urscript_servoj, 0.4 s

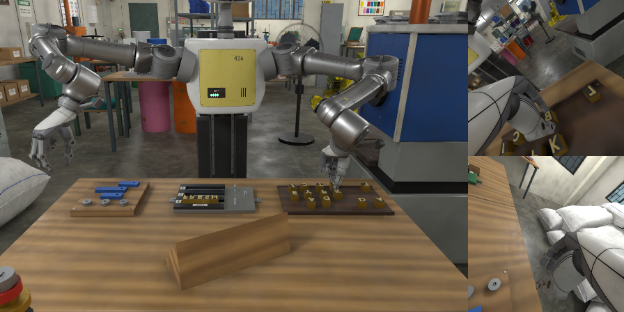R joints 56 98 -61 111 -119 75 -92, 525 -520 132, 0 0 -100, 61 -79 0, 29, tips 15 28 134, 25 73 135, 7 73 135, -11 44 72. L joints 74 53 -80 94 117 -102 -130, 552 267 37, -3 0 -100, 100 -8 -3, 9, tips 16 -32 134, 16 -67 135, 7 -48 76, -11 -44 68. Torso joints 662. Base. Camera 1478 -184 478, -93 14 -34, 15 99 0
servoj([0.9786, 1.7184, -1.0711, 1.9342, -2.0716, 1.3014, -1.6027]) # right
rq_move(184) # right
set_thumb([0.015, 0.028, 0.134]) # right
set_index([0.025, 0.073, 0.135]) # right
set_middle([0.007, 0.073, 0.135]) # right
set_ring([-0.011, 0.044, 0.072]) # right
servoj([1.2971, 0.9313, -1.3912, 1.6364, 2.0337, -1.7835, -2.2616]) # left
rq_move(233) # left
set_thumb([0.016, -0.032, 0.134]) # left
set_index([0.016, -0.067, 0.135]) # left
set_middle([0.007, -0.048, 0.076]) # left
set_ring([-0.011, -0.044, 0.068]) # left
set_torso([0.662])
set_base([0.000, 0.000, 0.0000])

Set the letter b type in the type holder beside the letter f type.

set_thumb([0.014, 0.028, 0.134]) # right
set_index([0.026, 0.073, 0.135]) # right
servoj([1.3313, 0.9669, -1.3490, 1.7011, 2.0826, -1.7403, -2.1039]) # left
rq_move(255) # left
set_thumb([0.017, -0.047, 0.129]) # left
set_index([0.018, -0.054, 0.131]) # left
set_middle([0.007, -0.048, 0.072]) # left
set_ring([-0.011, -0.045, 0.063]) # left
set_base([0.000, 0.000, 0.0002])
